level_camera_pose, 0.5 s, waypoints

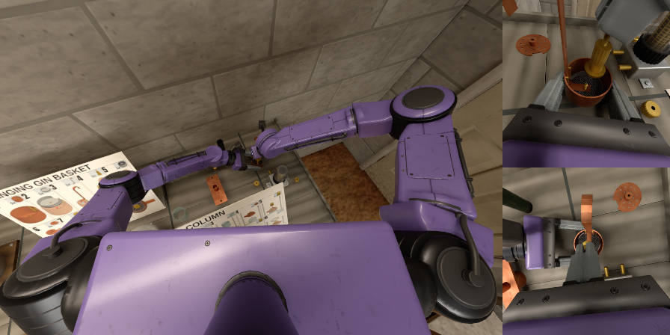R 34 640 358, -13 93 35, 94 0 35, 3. L 24 734 366, 87 47 12, 14 0 -99, 66. Base. Head -2 66. Camera 757, 0 91 41, 100 0 0
R509660340487593535594500535003 L506683342587547512514500401066 B500500500 E500500

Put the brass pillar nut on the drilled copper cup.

R508670341487593536594500535000 L506683341587547512514500401060 E500499
